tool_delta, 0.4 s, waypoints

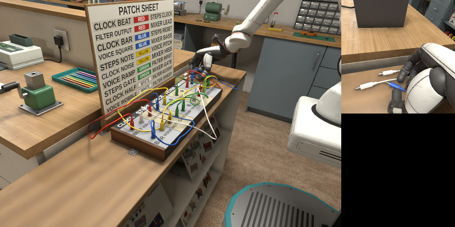R 141 422 1069, -38 91 -17, -43 -1 90, 7, tips 25 46 155, 25 87 156, 9 62 105, -14 57 93, -30 55 84. Base. Camera 421, 3 51 86, 100 -6 0

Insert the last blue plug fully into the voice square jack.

R500500501500500500494t500506500i501492500m500500500r500500501l500500500 B500500500
